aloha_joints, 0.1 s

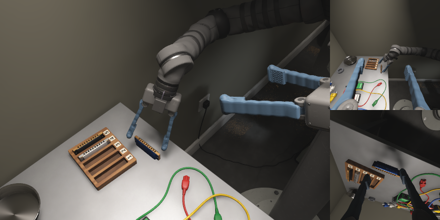R joints 60 26 -62 99 -154 96 139, 599 -26 55, 34 31 -89, -92 31 -24, 92. L joints 64 59 -15 143 -116 91 -4, 404 144 415, 60 -67 -44, -78 -61 -13, 124. Camera 581 521 805, -4 -66 -75, -100 7 -1
[1.112, 1.036, -0.261, 2.497, -2.021, 1.592, -0.074, 1.00, 1.045, 0.458, -1.087, 1.734, -2.683, 1.681, 2.422, 0.74]

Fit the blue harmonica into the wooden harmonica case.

[1.109, 1.036, -0.259, 2.497, -2.020, 1.591, -0.075, 1.00, 1.203, 0.428, -1.248, 1.661, -2.603, 1.725, 2.295, 0.64]
